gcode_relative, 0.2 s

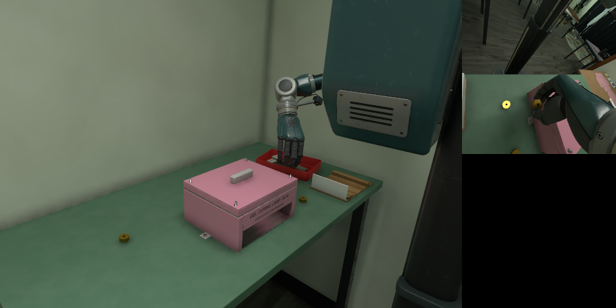R 340 -244 944, 0 0 -100, -71 71 0, 17, tips 15 30 124, 21 62 125, 4 63 125, -12 57 122, -27 59 109. Camera -114 592 1322, 60 -71 -36, -76 -65 3

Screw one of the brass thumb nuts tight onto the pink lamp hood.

G91 G1 X-8.2 Y15.2 Z16.1 A0.0 B-0.2 C8.0 S2.4
